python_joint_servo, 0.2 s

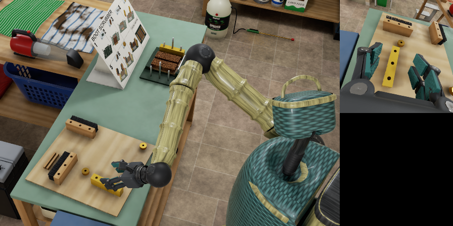R joints 114 -3 84 118 57 89 110, 551 315 117, 78 20 -60, 25 -97 0, 68. Torso joints 492. Camera -99 867 1417, 40 -53 -75, -76 -64 5
arm.servo_j([1.986, -0.047, 1.462, 2.053, 0.989, 1.552, 1.924])
arm.gripper.move(0.068)
torso.move(0.492)

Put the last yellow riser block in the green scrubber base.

arm.servo_j([1.976, -0.048, 1.448, 2.046, 0.975, 1.543, 1.924])
arm.gripper.move(0.040)
